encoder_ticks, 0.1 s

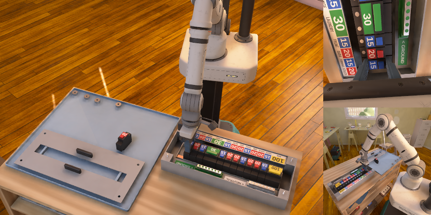R joints 3 41 110 1 28 -80, 561 -21 874, 1 1 -100, 97 -22 0, 39. Torso joints 557. Base. Camera 1563 72 2003, -72 -14 -68, -18 98 -2
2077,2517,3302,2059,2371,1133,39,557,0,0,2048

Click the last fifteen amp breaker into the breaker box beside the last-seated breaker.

2077,2542,3295,2059,2356,1132,0,556,0,0,2048
